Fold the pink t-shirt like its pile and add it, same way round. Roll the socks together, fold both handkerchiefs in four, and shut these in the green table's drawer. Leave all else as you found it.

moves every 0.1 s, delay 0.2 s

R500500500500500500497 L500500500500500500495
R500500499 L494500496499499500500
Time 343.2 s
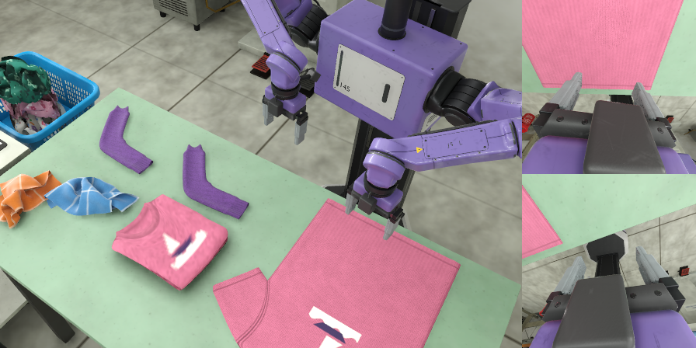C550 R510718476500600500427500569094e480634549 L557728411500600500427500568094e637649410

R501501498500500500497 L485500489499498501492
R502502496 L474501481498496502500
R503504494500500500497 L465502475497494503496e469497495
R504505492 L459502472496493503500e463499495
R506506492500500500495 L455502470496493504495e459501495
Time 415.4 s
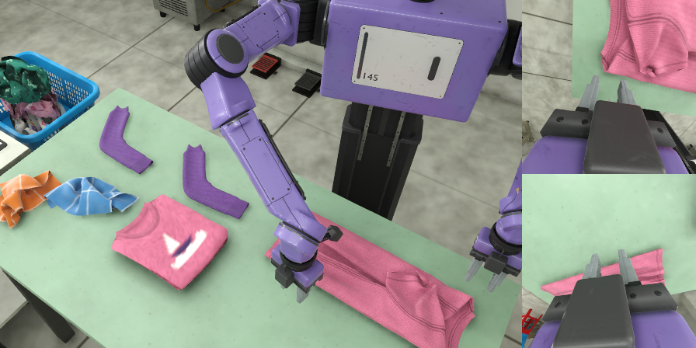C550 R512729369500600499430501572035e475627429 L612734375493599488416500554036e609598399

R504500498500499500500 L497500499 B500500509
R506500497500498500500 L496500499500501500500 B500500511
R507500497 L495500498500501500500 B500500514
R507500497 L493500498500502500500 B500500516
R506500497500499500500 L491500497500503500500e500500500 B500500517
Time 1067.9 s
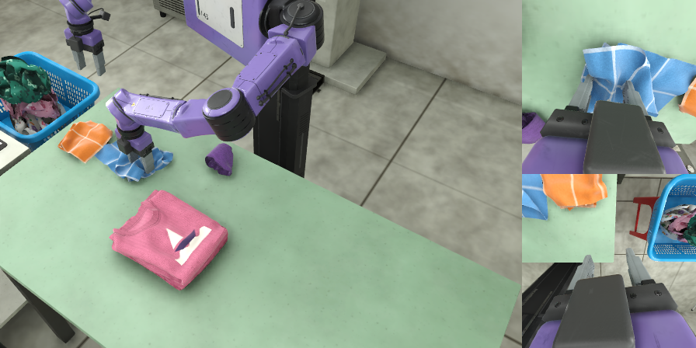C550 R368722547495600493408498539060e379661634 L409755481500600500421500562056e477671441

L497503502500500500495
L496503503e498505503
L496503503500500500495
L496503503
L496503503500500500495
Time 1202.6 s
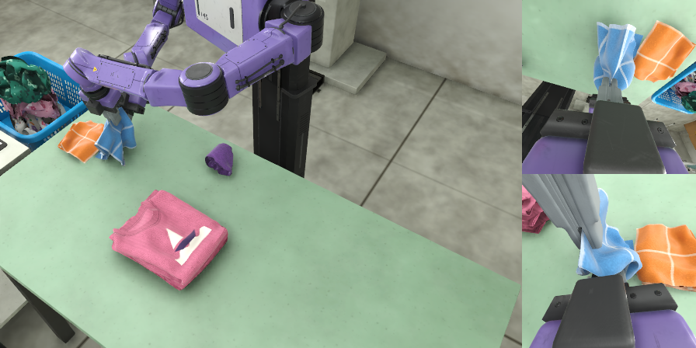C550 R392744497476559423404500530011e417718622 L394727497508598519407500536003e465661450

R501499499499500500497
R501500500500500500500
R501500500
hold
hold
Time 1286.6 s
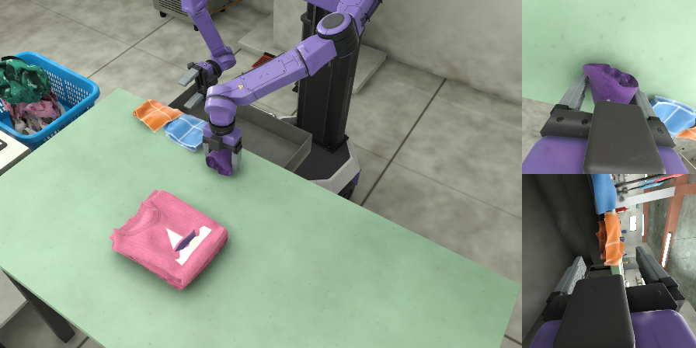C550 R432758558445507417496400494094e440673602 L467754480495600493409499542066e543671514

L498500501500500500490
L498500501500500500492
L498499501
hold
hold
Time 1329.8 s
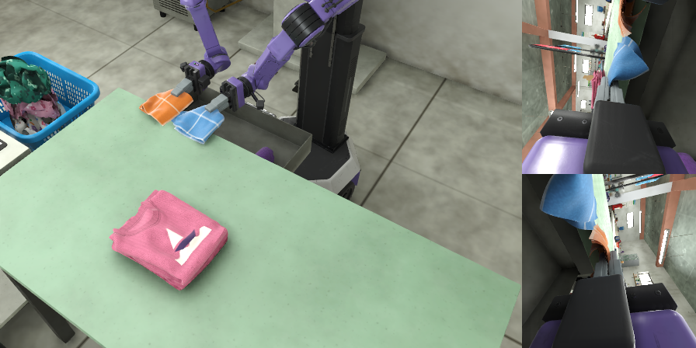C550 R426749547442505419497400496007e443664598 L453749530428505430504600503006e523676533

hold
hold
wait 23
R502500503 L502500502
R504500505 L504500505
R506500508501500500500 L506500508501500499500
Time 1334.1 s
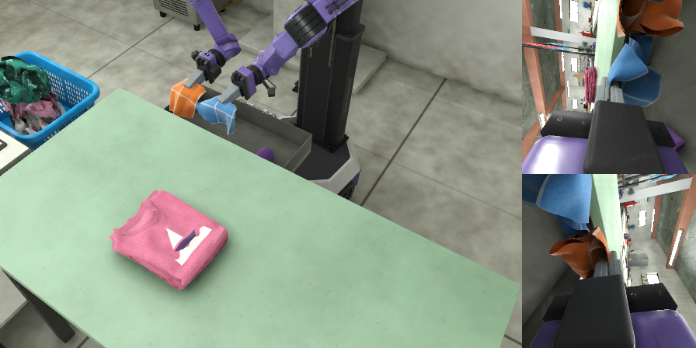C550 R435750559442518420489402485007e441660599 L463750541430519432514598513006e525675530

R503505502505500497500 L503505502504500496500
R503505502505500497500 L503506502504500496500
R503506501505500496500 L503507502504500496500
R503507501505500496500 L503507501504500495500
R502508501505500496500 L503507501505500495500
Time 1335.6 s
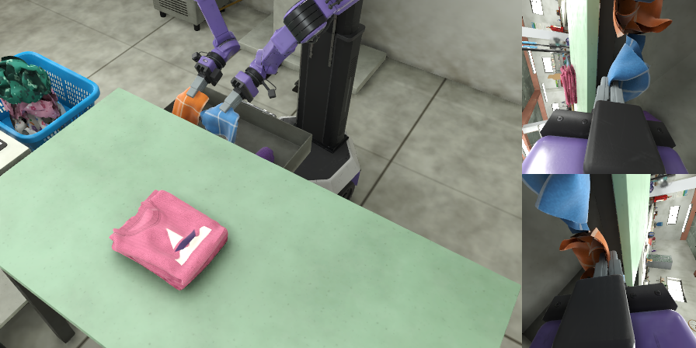C550 R436760558447542426475409466007e446655595 L464760540435543437531590530006e524670530

R494510490503500498500 L494510490503500497500
R494510490503500498500 L494510490503500498500
R494509491503500498500 L494509490502500498500
R495508492503500498500 L495508492502500498500
R496506493502500498500 L495506493
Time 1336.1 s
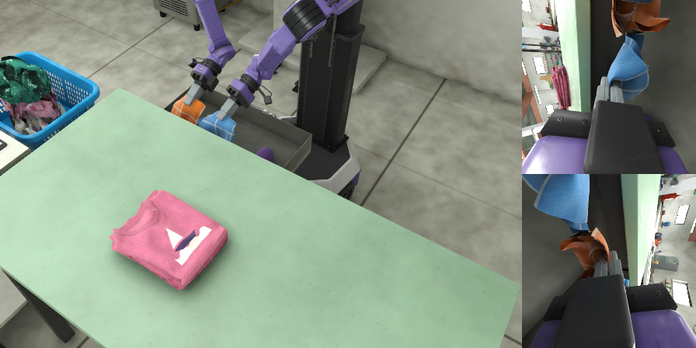C550 R433765553448547429472412461007e448656594 L461765536437548439534588534006e523669530

R497504496 L497504496501500499500
hold
hold
R500500500
hold
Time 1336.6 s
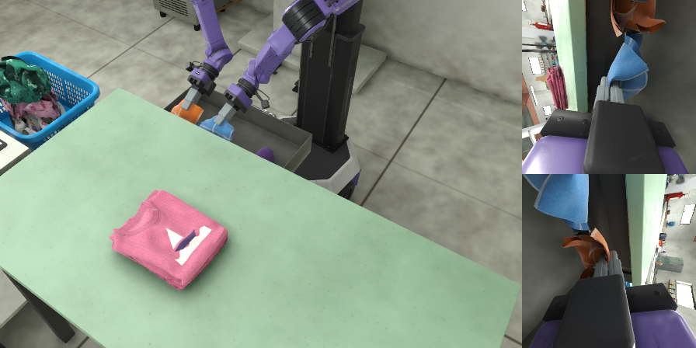C550 R432766551449549429471413460007e449656594 L460767534438550439536587535006e523670530

hold
hold
hold
hold
hold
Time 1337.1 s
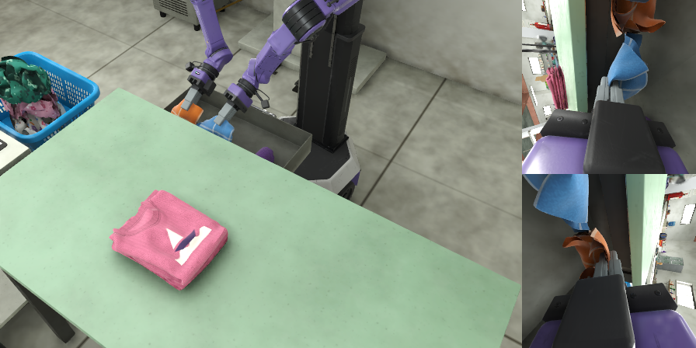C550 R432766551449549430471413460007e449656594 L460766534438550439536587535006e523670530

hold
hold
hold
hold
hold
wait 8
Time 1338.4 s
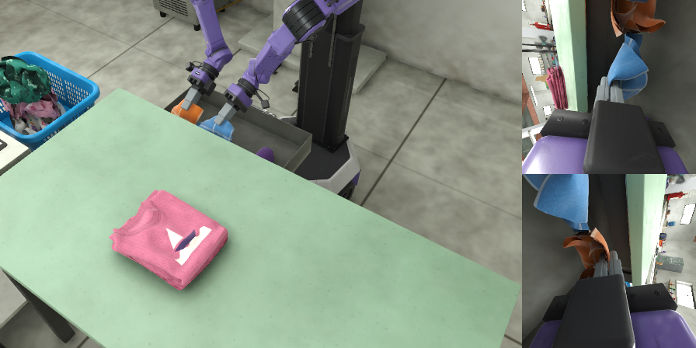C550 R432766551449549430471413460007e449656594 L460766534438550439536587535006e523670530

hold
hold
hold
hold
hold
hold
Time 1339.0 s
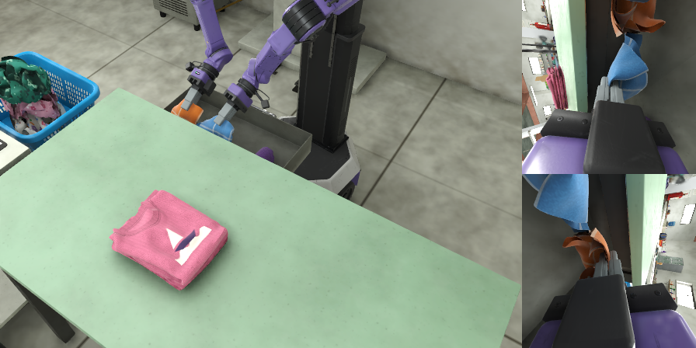C550 R432766551449549430471413460007e449656594 L460766534438550439536587535006e523670530

hold
hold
hold
hold
hold
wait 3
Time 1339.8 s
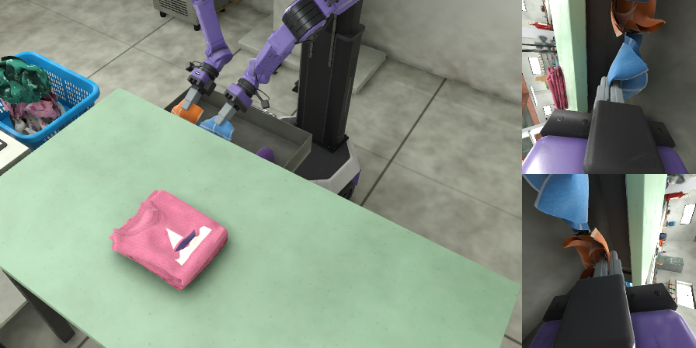C550 R432766551449549430471413460007e449656594 L460766534438550439536587535006e523670530

hold
hold
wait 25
R497501497 L497501497
R493502494 L493502494
R490503491 L489503491
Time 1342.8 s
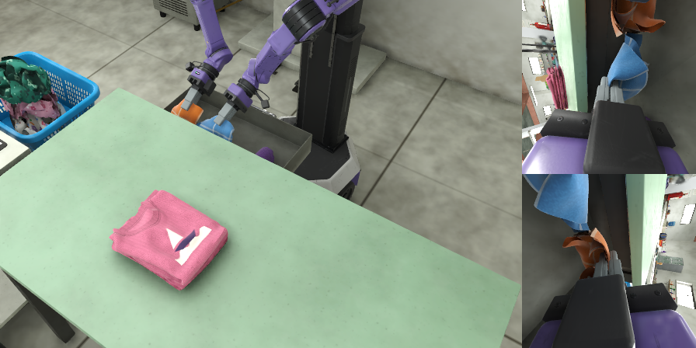C550 R432766551449549430471413460007e449656594 L460766534438550439536587535006e523670530

R488504490 L488504490
R487505490 L487505489501500499500
R486506490501500500500 L487506489
R486506489 L487506489
R487506489501500499500 L487507489
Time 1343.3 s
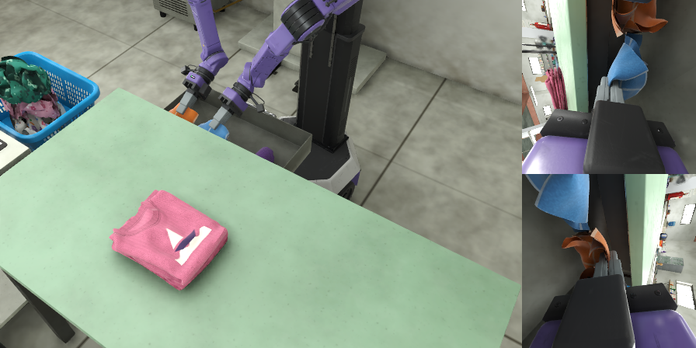C550 R427768547449549430471413460007e448658594 L454768530438550439536587535006e522670532

R487507489 L487507489
R487507490501500499500 L487507490501501499500
R488507490 L488507491
R489507492 L489507491
R491507493501500499500 L491507492501500499500
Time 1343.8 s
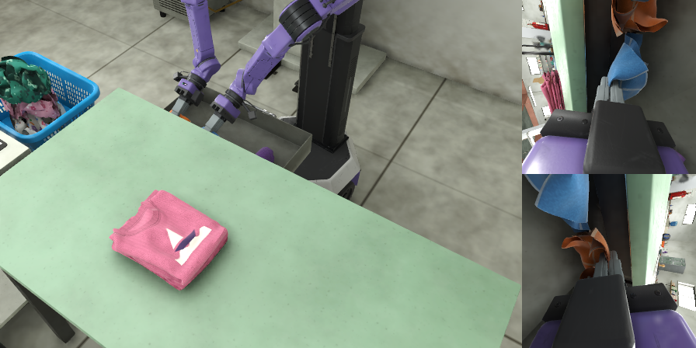C550 R421771542450551430470414459007e448661594 L448771525438551440537586536006e521673534

R492507494 L492507493
R494507495 L494507496
R496507497501500500500 L497507498
R499506499501500500500 L499507500501500499500
R501507502501500499500 L501507501e503507500
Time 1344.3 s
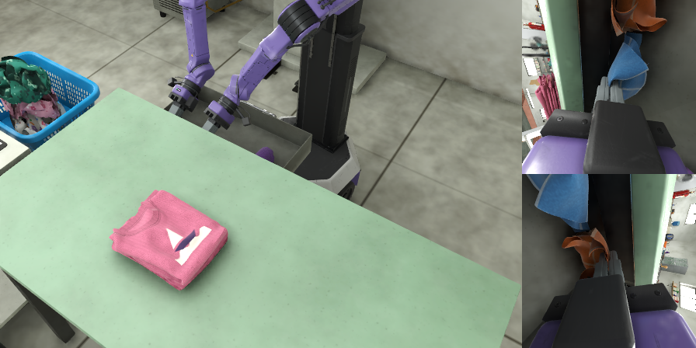C550 R417775539450552431469414458007e448664594 L444775522439552441538585537006e520676536

R504507504501500499500 L503507503501500499500
R504508505501500499500 L505508505501500499500
R506507506502500499500 L506507506501500499500
R506507507 L507507507501500499500
R507507508502500499500 L507507507501500499500
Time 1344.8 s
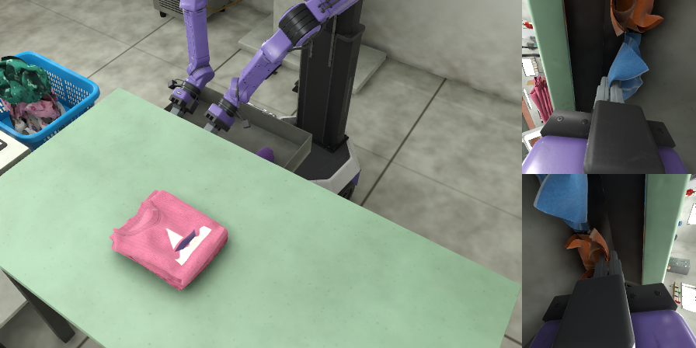C550 R418778540451553431469415457007e449667595 L445778523440554441539584538006e521678537

R507507507 L507507507501500499500
R507507507501500499500 L507507507501500499500
R508507506501500499500 L507507507501500498500
R508507506502500498500 L508506506502500498500
R508506506 L508506506502500498500
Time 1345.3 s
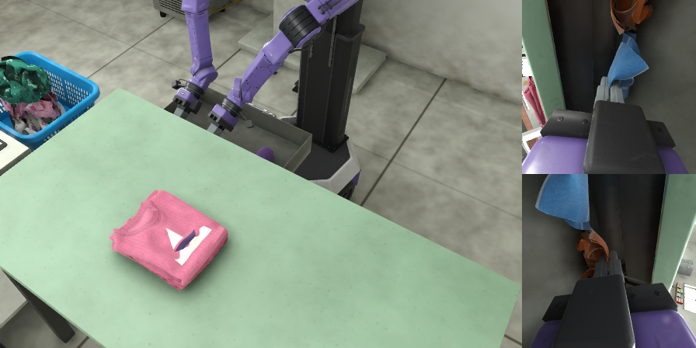C550 R421781544451556433467417455007e449668595 L449781526441556442540583539006e521680537

R508506506502500498500 L509506505502500498500
R509506506502500499500 L509507506502500498500
R509506505503500499500 L509506506502500498500
R508506505502500499500 L508506505
R507505504502500498500 L507504504501500499500
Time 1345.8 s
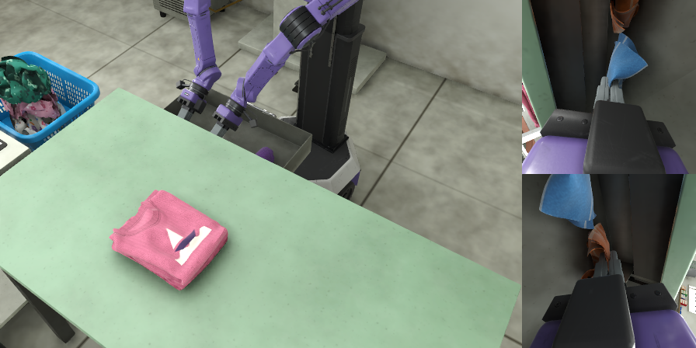C550 R425784546453559434466419453007e450669594 L452784528442559444543580541006e522680537

R506504503 L505504503501500499500
R504502502 L503502502
hold
hold
hold
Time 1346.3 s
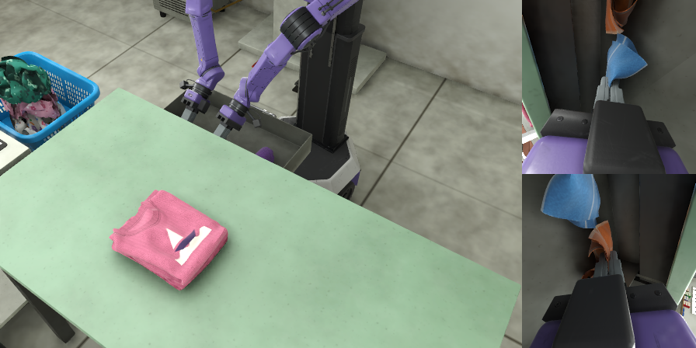C550 R427786548454561436464421451007e450669594 L455786530443561445544579543006e522680536

hold
hold
hold
hold
hold
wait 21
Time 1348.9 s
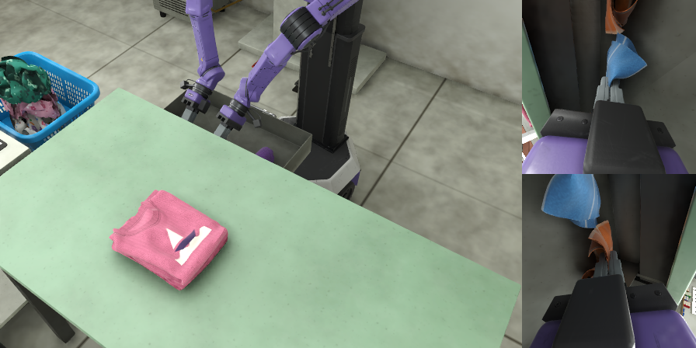C550 R427786548454561436464421451007e450669594 L455786530443561445544579543006e522680536

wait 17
R502501500 L502501500
R503502499501500500500 L503502500500500499500
R505503499 L505504500501500499500
R506504499501500499500 L506504499501500499500
R507505499501500499500 L507505499501500499500
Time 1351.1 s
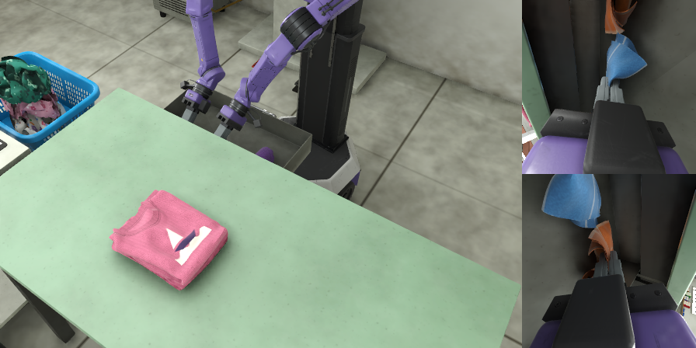C550 R428787548454561436464421450007e451670594 L455787530444561445544579543006e522681536

R507505499501500499500 L507505498
R507505499 L507506499501500499500
R507506499501500499500 L508506499501500499500
R507506499 L507505499501500499500
R507506499501500499500 L507505499501500499500
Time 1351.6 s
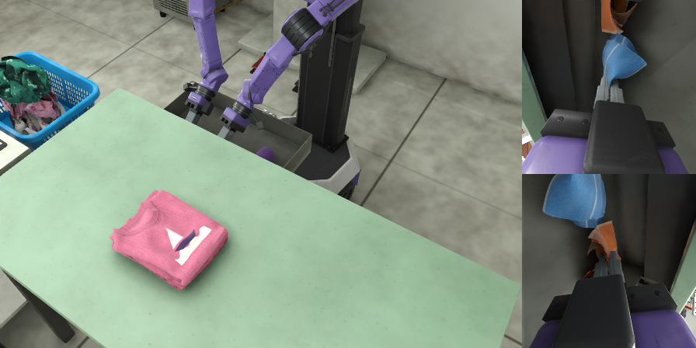C550 R431789547454563437463422449007e452672594 L458789529444563446545578544006e523681535

R506505499 L506505499501500499500
R506505499502500499500e498504502 L506506499501500499500
R506505499e495504504 L506505499
R506505499e495505504 L506505499501500499500
R506505499e498506503 L506505499
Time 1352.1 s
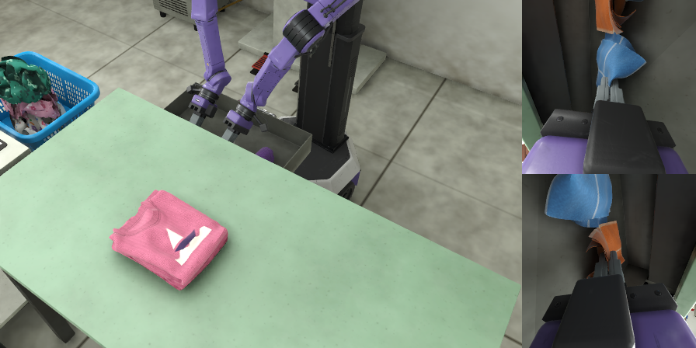C550 R434791547455564438462423448007e452674594 L461791529445565447546576545006e524682535

R505505499501500499500 L506505499501500499500
R505505499 L506505499
R505505499 L505505499501500499500
R505505500501500499500 L504505499
R504505500 L503505499501500499500
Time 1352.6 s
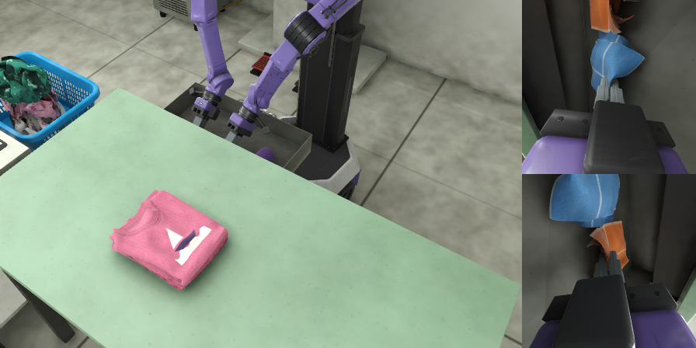C550 R436794546456566439461424447007e452676595 L464794528446566448547575546006e525683534

R503505500 L503505500
R502505500501500500500 L503505500501500499500
R501505501 L502505501
R501504501501500499500 L501504500
R501504501501500499500 L501504501500500499500
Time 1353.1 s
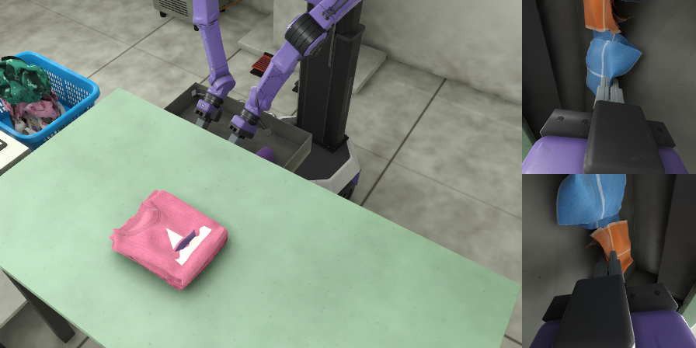C550 R438796546456567440461425446007e454678595 L465796528447567448548574547006e525684535

R501503500 L501503500
hold
hold
hold
hold
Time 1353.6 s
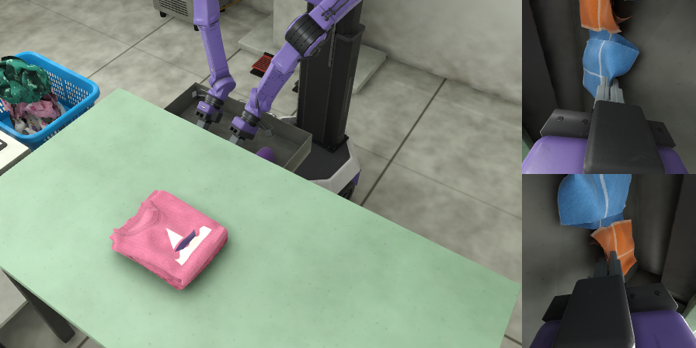C550 R438797546457567440460426445007e454678595 L466797528448568448549574547006e525685535

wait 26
R500499499 L500500500501500500510
R499498499500500500506 L499499499501500500506
R499497498 L498497498
R499497498500500500506 L498496497500500500504
R499497498
R499497498500500500506 L499497498500500500506
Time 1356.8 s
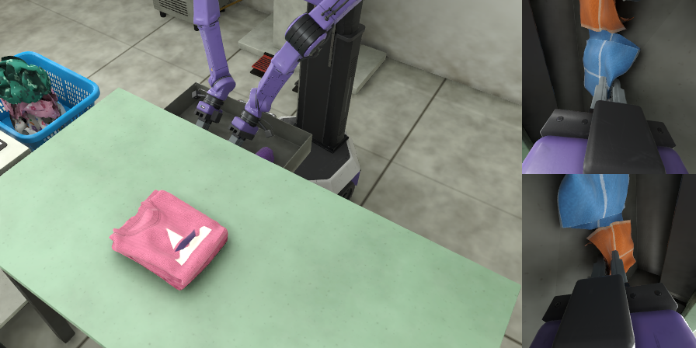C550 R438797546457567440460426446018e454678595 L465797528447568449549573548012e525684535

L499498499
R499498499 L499498499
R500499500501500500500 L500499500
R501499501501500499500 L501499501500500499500
R502500503502500499500 L502500503501500498500
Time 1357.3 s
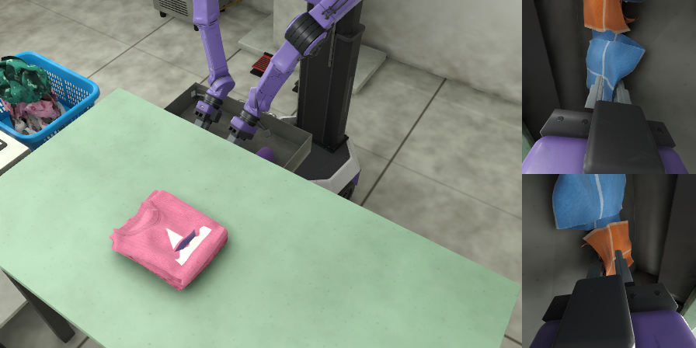C550 R437796545457567440460426445024e454677595 L465796527448568449549573548024e525683534

R502500504502500498500 L503501504502500498500
R503501505503500498500 L503501506503500497500e502497496
R504501506504500497500 L504501506504500496500e501496496
R505502507505500497500 L504501507504500496500
R505501508505500496500e494493501 L505501508505500496500
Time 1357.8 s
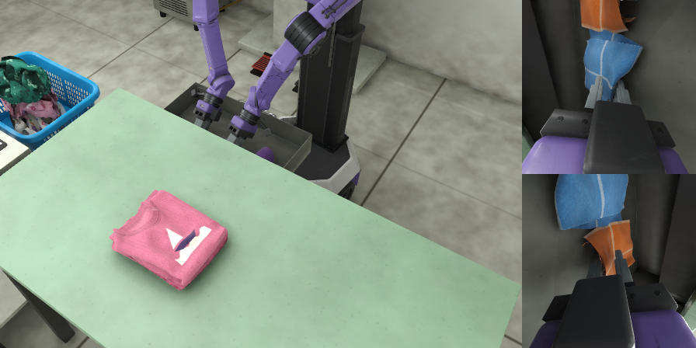C550 R438796546458570443459429443024e453675594 L466796529450571451551570550024e525682533

R505501509506500496500e492494502 L505501509505500496500
R505501510506500496500e489494504 L506501509505500495500
R505501509506500496500e493494502 L506501509504500495500
R506501509505500496500e497493500 L505500509504500495500
R506500508505500496500 L505500509504500495500
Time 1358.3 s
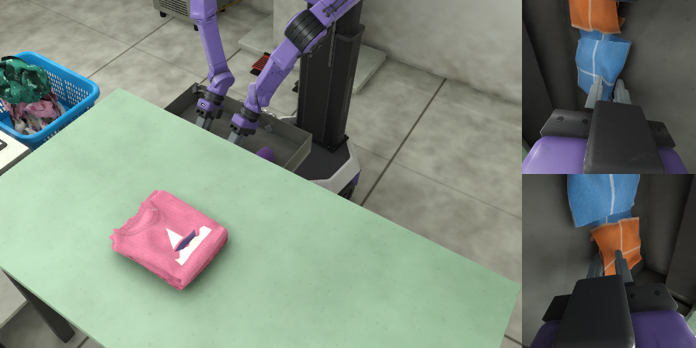C550 R441797550463577449455437437024e450672595 L468797532455578456556563554024e525679533

R506501508505500496500 L506500509505500496500
R505500509505500497500 L506500509505500496500
R505500509505500497500e493495503 L506500509504500496500
R506499510505500497500 L506500510504500496500
R507499511505500496500 L506499510504500496500
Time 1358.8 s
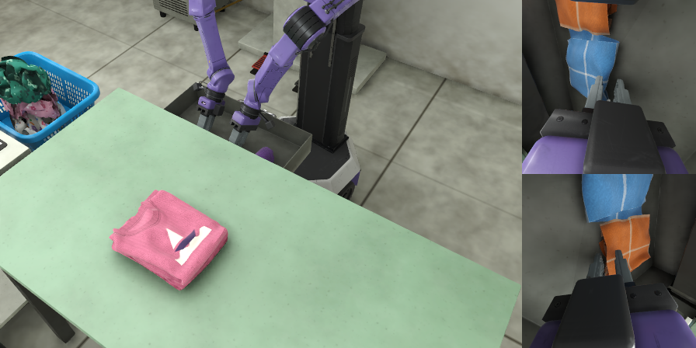C550 R443797554467583455451444433024e450669594 L471797536461583462560555558024e524677532

R506499510504500496500 L506498509504500496500
R506498508503500497500 L505498508503500496500
R504498505502500498500 L504498506502500497500
R502497503 L502497503
R500494501501500500500 L501494501
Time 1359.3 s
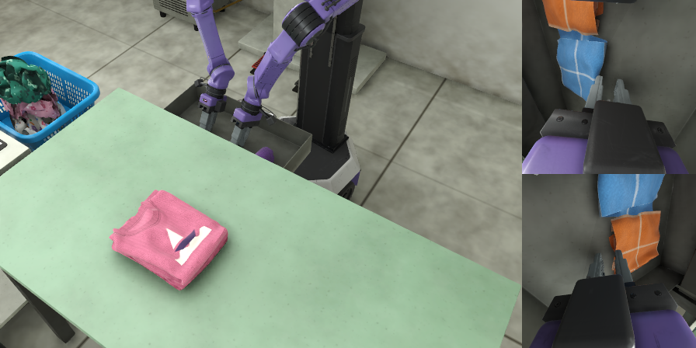C550 R446796558472587461449451429024e448666595 L474796540466588466563548561024e523674532

R500490500 L500490500
R500486499 L499486499
R500483499 L499483499
R499480498 L499481499
R499480499 L500480499
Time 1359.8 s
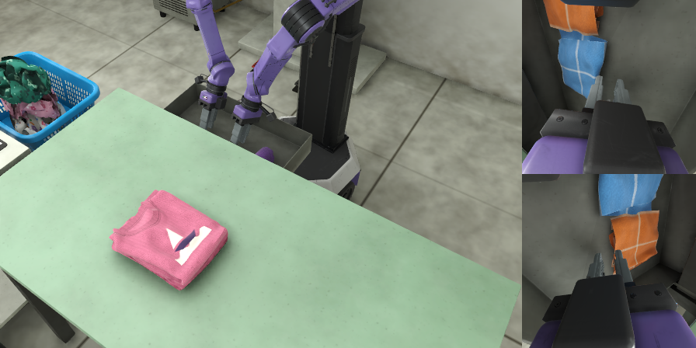C550 R446792559472588462448452429024e448661594 L474792541466588467563547561024e522670531

R499480499 L499479499
R499481499 L499480498
R499482498 L499482499
R499485499 L499485499
R499490499
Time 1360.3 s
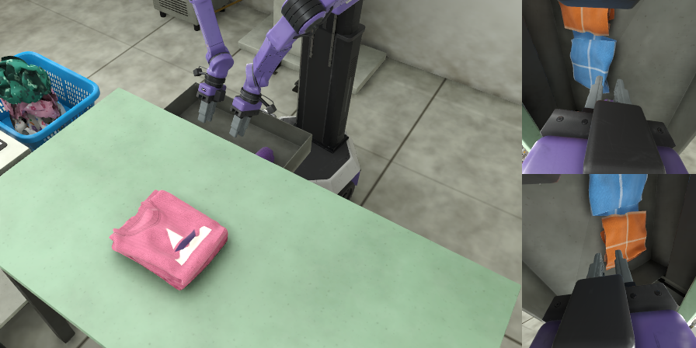C550 R446783558472588462448452429024e447653594 L474783540467588467563547561024e522661529

L500496499
hold
hold
L500500500
L500499500500500500505
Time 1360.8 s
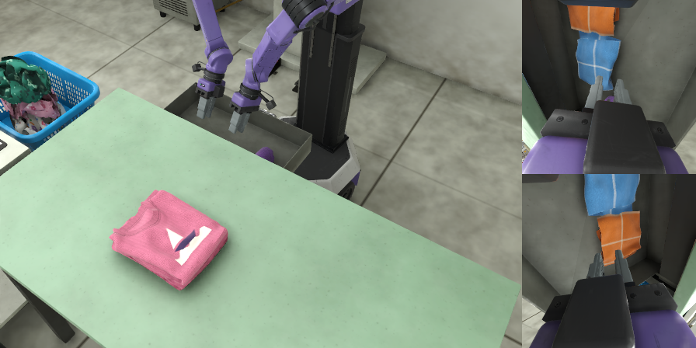C550 R445780558472588462448452429024e447650595 L473780540467588467563547561024e523659529

R502496502499500500500 L501496500
R504491504498499501503 L502492500500500500505
R506486507497499502500 L503488500
R507483509497499502500 L504485499500500500505
R509482510497500503500 L506483498
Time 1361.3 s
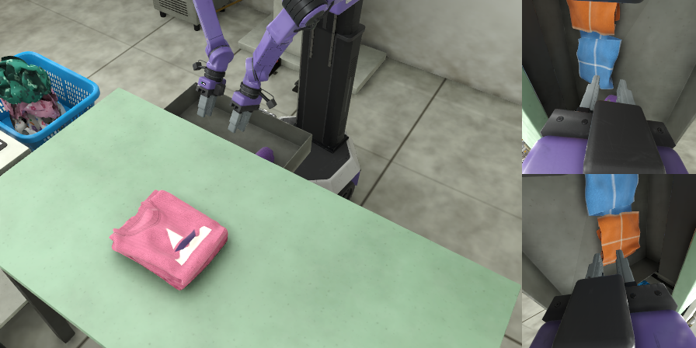C550 R447777559471587460449450429027e446648595 L474778540467588467563547561034e523657528

R509481510496500503500 L507482497500500500506e507484493
R511482512496499503500 L508481497e509483492
R511484512495499503503 L509481496500500500505
R512488513496499503500 L509481496
R512491512496500503500 L510482495500500500505
